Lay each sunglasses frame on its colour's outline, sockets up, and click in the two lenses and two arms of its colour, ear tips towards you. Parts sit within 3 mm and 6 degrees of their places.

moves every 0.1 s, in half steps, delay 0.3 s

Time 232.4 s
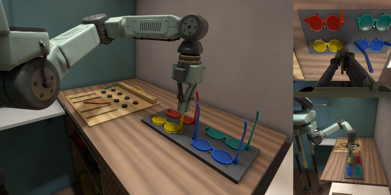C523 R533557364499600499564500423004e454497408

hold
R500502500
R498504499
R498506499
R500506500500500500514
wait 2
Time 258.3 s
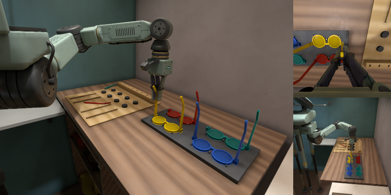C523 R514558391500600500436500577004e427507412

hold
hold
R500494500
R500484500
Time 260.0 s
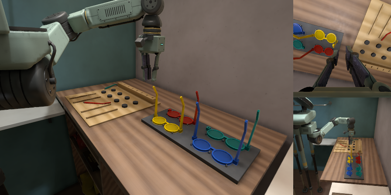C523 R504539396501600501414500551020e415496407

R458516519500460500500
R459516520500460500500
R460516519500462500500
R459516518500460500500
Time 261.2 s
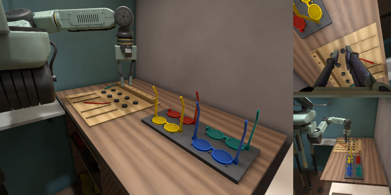C523 R479548407500600500404500470020e390497397

R460516519502462501500e470496474
R460516519500460500500
R460516519500460500500
R458516519500460500500
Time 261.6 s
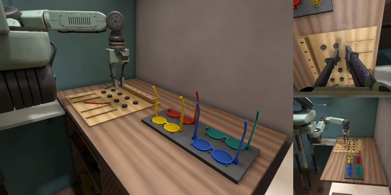C523 R470552411500600500417500444020e382496391

R459516518500462500500
R460516519500462500500
R460518519500462500500
R458520519500460500500
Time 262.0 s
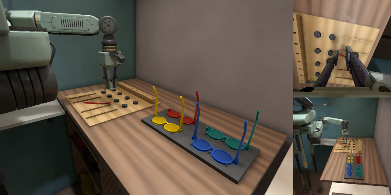C523 R462555415500600500437500422020e376496385

R459522518500460500500
R460526519502460501500
R462532517502464501500
R469536515500472500500
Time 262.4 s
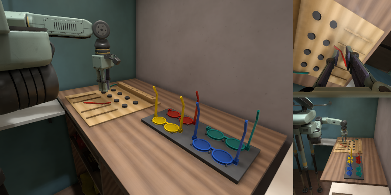C523 R452560420501600500465500406020e370496379

R479538509500480500500
R490530505
R497520500
R500508500500500500500
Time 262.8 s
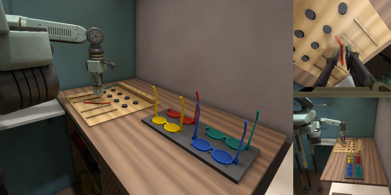C523 R445566423500600500487500401020e368498377

hold
hold
hold
R500502500
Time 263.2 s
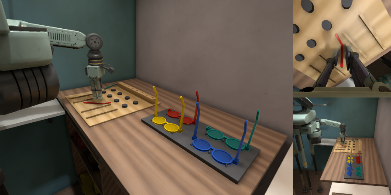C523 R444571424500600500491500400020e367500377

R500506500
R500516500
R500526500500502500500
R500532500
R501532498
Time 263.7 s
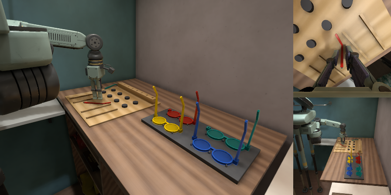C523 R444572424500600500491500400020e367500377

R500524500
R500512500500500500480
R500506500
hold
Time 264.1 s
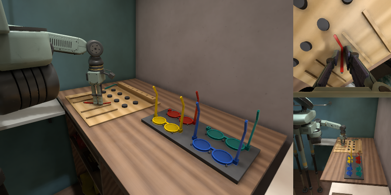C523 R444578424500600500490500400020e367503378

hold
hold
hold
hold
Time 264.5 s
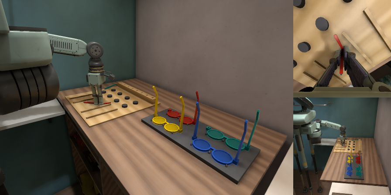C523 R444579424500600500490500400007e367504379

R500496500
R500488500
R500470500
R502456501502498501500
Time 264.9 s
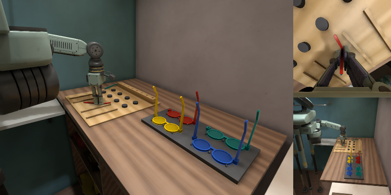C523 R444579424500600500490500400007e367504378

R504452511506488505500
R507456522511476509500e518478513
R509466529515470510500e522492521
R510476532518468510500e523492522
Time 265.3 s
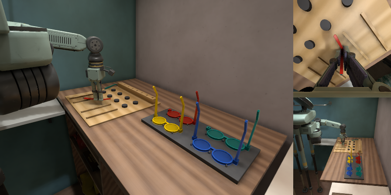C523 R444572424499600501492501400007e367501378

R510482532518468510500e522504527
R513482532519468508500e522504527
R513486532520468507500e526490522
R510486532520468507500e529478519
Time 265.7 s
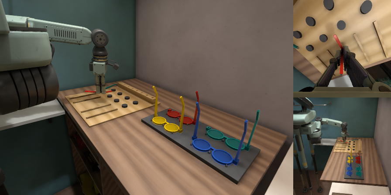C523 R446565430491599511513512402007e371497381

R508486531520470507500e527488520
R511486530522470505500e522510527
R511488530523470504500e523510525
R511488530524470502500e529496522
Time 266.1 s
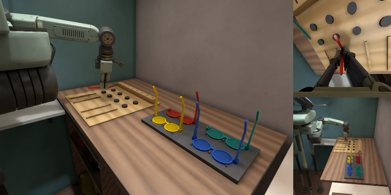C523 R448562437482596522535527410007e377496386

R511490530524470502500e530486517
R510488532527470502500e531486519
R510490532526472501500e530490517
R511488530526474501500
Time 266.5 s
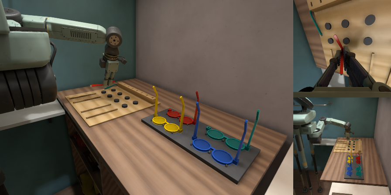C523 R451559444472590534555544429007e384495392

R511488530527474499500
R511488530528474498500
R509490529528474498500
R511488530528474498500
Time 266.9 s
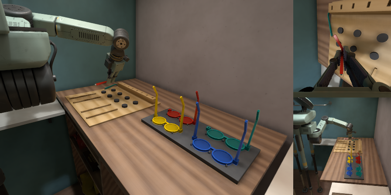C523 R453557451464582544567556451007e391493396

R511486530529476496500
R513486532531478495500
R510488532531478495500
R511488530531478495500
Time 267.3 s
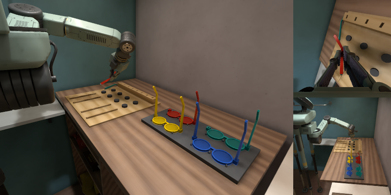C523 R456554457457573553576561477007e397492399

R511490530531480495500
R511488530532480493500
R511488530532482493500
R511488530532484493500
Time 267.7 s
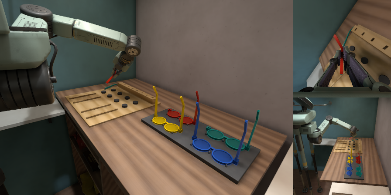C523 R458552464450562561580560504007e404493402

R511488530533484492500
R512488529535484490500e531500510
R512490529535486490500e532498509
R511488530535486490500e528508511
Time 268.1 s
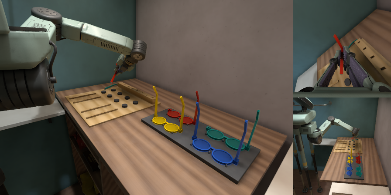C523 R460549470446551567581553525007e409494405

R511490530533488489500
R511492530533490489500
R511492530535490490500
R512494529536490489500
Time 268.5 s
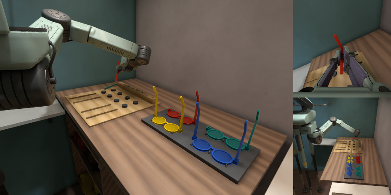C523 R463547477441537572581535548007e417497408

R512498529536492489500e535506509
R509504529536494489500e536504507
R509512523529496491500e530512507
R507522516519498493500e526514506
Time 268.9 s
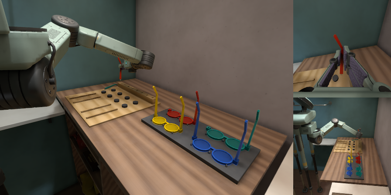C523 R465546483439525575579517559007e421500410

R504520508511500496500e521502503
R500514503e516494500
R500508500500500500500
hold
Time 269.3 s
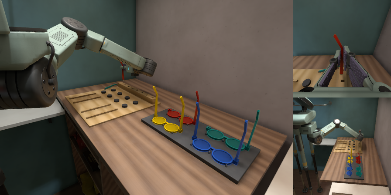C523 R467549487438514577578500563007e428502411

hold
hold
R502502494500498497500
R506508490500496494500
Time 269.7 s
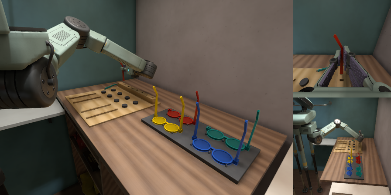C523 R467550487438513577578500563007e430501411

R506512492501496496500
R503512497
R500512500
R500514500
R501514498
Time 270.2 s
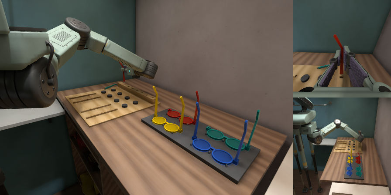C523 R468552486436515576576498565007e431503412

R501514498
R500514500
R500514500
hold
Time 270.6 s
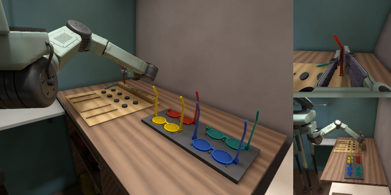C523 R468555486436515576576498565007e431505412

hold
hold
R501506498
R503514497e508496499
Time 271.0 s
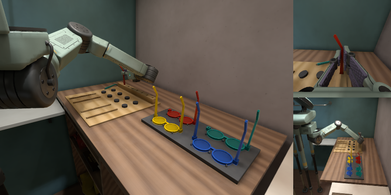C523 R468557486436515576576498565007e432506413

R504516495e514492499
R504516495498500499513e514492499
Re508496499
hold
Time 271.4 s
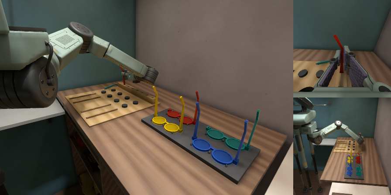C523 R468558485436514576576497565007e433505412

hold
hold
hold
R503500497
